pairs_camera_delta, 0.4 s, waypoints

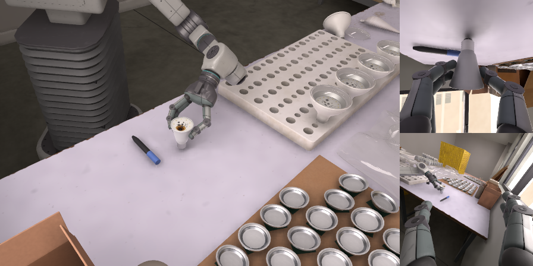R -602 -274 816, 87 41 -26, -39 26 -88, 126, tips 0 -75 146, 12 74 147, -12 74 147. L -47 -10 942, -45 87 -20, 86 37 -35, 42, tips 0 32 145, 12 -25 147, -12 -30 147. Camera 709, 6 -73 -68

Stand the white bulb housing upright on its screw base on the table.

R: position x=+0 y=+0 z=+0 rotation rx=-0.1 ry=+0.0 rz=+0.0 | L: position x=+0 y=+3 z=+3 grip=-15 thumb thumb_x=+0 thumb_y=-11 thumb_z=-3 index index_x=+0 index_y=+9 index_z=-2 middle middle_x=+0 middle_y=+9 middle_z=-2
